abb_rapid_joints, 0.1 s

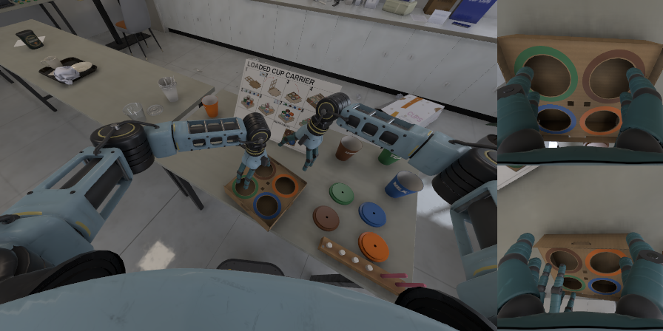R joints 75 37 -86 82 -92 74 -3, 537 -132 118, 1 23 -97, -68 -71 -18, 112, tips 19 -65 132, 19 65 131, -19 64 131, -19 -64 131. L joints 72 18 -91 86 -107 83 34, 462 21 81, 0 0 -100, 81 -58 0, 112, tips 18 66 131, 19 -66 131, -19 -66 131, -19 66 131. Torso joints 737. Base. Head 6 56. Camera 125 6 630, 55 6 -83, 10 -100 0
T_ROB_R: MoveAbsJ [75.4,36.8,-86.0,82.2,-92.0,73.7,-3.2], vmax, fine, tool0;
T_ROB_R: g_MoveTo 111.7;
T_ROB_R: Set_thumb [18.7,-64.9,131.6];
T_ROB_R: Set_index [18.6,65.2,131.1];
T_ROB_R: Set_middle [-18.6,64.4,131.1];
T_ROB_R: Set_ring [-18.6,-64.5,131.1];
T_ROB_L: MoveAbsJ [72.3,17.6,-90.6,85.6,-106.7,83.0,33.6], vmax, fine, tool0;
T_ROB_L: g_MoveTo 111.7;
T_ROB_L: Set_thumb [18.5,65.8,131.4];
T_ROB_L: Set_index [18.6,-65.9,131.2];
T_ROB_L: Set_middle [-18.6,-65.7,130.8];
T_ROB_L: Set_ring [-18.6,65.9,131.4];
Set_torso [736.7];
Set_base [0.0,0.0,0.0];
Set_head [5.7,56.2];

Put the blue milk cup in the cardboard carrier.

T_ROB_R: MoveAbsJ [75.6,38.0,-86.1,82.9,-91.9,73.8,-3.7], vmax, fine, tool0;
T_ROB_R: Set_thumb [18.7,-63.5,131.1];
T_ROB_R: Set_index [18.6,63.6,131.0];
T_ROB_R: Set_middle [-18.6,62.8,131.0];
T_ROB_R: Set_ring [-18.6,-62.9,130.9];
T_ROB_L: MoveAbsJ [72.8,19.2,-90.4,87.2,-106.2,83.4,33.5], vmax, fine, tool0;
T_ROB_L: Set_thumb [18.5,66.1,131.3];
T_ROB_L: Set_index [18.6,-65.8,131.7];
T_ROB_L: Set_middle [-18.6,-65.8,130.8];
T_ROB_L: Set_ring [-18.6,65.8,131.4];
Set_base [0.0,-0.1,0.0];
